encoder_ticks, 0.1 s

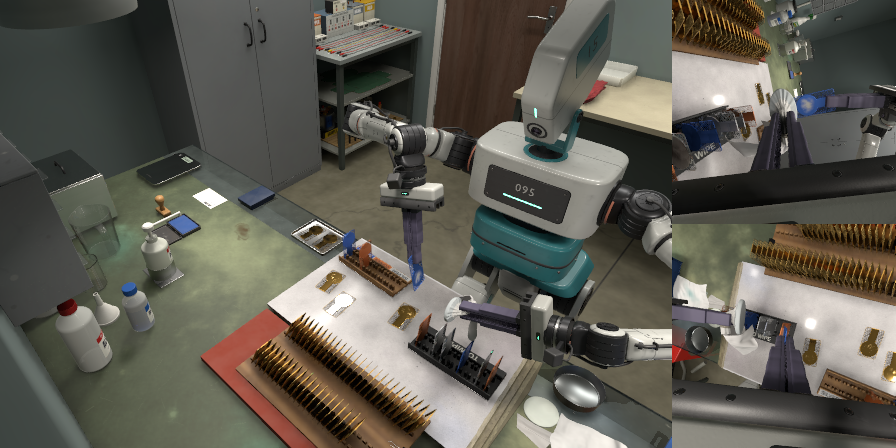R joints 118 37 -89 97 113 -86 57, 472 -92 268, 18 27 -95, 12 -96 -25, 1. L joints 69 58 -71 105 142 -43 19, 476 50 201, 12 -96 -26, -5 -27 96, 10. Torso joints 251. Base. Camera 1140 313 942, -57 -55 -60, -68 73 -3
3390,2468,1034,3149,3330,1074,2699,1,2838,2710,1243,3246,3667,1564,2268,10,251,0,0,2048

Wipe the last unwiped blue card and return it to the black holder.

3391,2468,1035,3148,3331,1073,2698,0,2873,2663,1199,3296,3600,1653,2353,0,250,0,0,2048
